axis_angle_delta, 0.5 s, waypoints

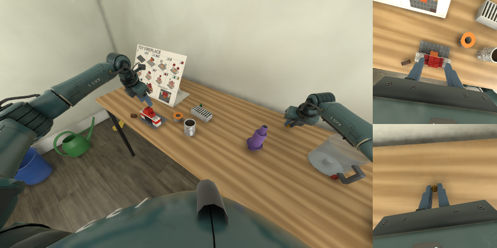R 645 -450 32, 37 -13 -92, -33 -95 1, 15. L 597 279 135, 27 -15 -95, -50 -87 0, 51. Base. Camera 110 11 500, 70 10 -71, 14 -99 0

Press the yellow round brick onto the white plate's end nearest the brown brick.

right position: 0.0 0.0 4.9; rotation: 0.49 0.83 -0.25 0.1; gripper: 0.0
left position: 0.0 0.0 0.0
base: 0.0 0.0 0.0
